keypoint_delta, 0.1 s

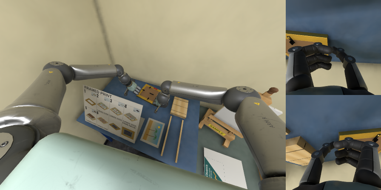R 154 674 415, 14 93 34, -85 -6 52, 0, tips 0 -1 145, 23 11 109, 0 11 109, -23 11 108. L -68 666 560, 26 93 27, -83 7 56, 0, tips 0 1 145, 23 -11 108, 0 -12 108, -23 -11 108. Base. Head 15 52. Camera 710, 0 79 61, 100 0 0

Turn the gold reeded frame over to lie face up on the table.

R497518503505500496505500497t500499500i500500500m500500500r500501500 L504522496495500503495501503t500499500i500500499m500501500r500500501 B500500500 E500500
